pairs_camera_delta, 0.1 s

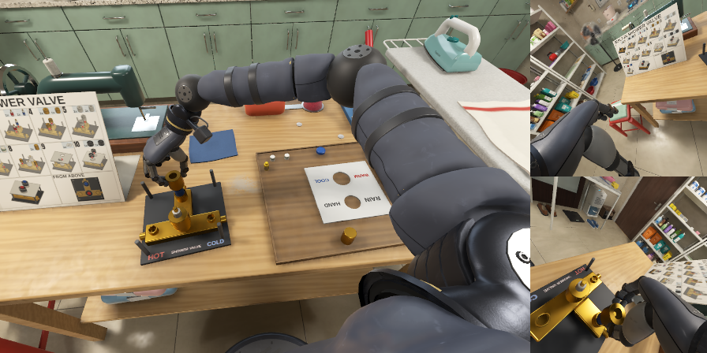R -231 1 611, 0 64 77, -89 35 -29, 31, tips 15 21 124, 24 66 125, 6 67 125, -10 43 56, -22 41 51. L -524 257 149, 0 64 76, 65 58 -49, 96, tips 15 12 123, 21 -106 124, 4 -106 125, -13 -107 122, -28 -104 102. Base. Head -30 50. Camera 593, 0 -64 -77

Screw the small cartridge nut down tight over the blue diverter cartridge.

R: position x=+0 y=+11 z=+13 rotation rx=+0.1 ry=+0.0 rz=+0.0 grip=-14 thumb thumb_x=+1 thumb_y=+23 thumb_z=-6 index index_x=-2 index_y=-11 index_z=-3 middle middle_x=+0 middle_y=-12 middle_z=-4 ring ring_x=+0 ring_y=+0 ring_z=+0 little little_x=+0 little_y=+0 little_z=+0 | L: position x=+0 y=+0 z=+0 thumb thumb_x=+0 thumb_y=+0 thumb_z=+0 | base forward=+0 left=+0 turn_left=+0.0
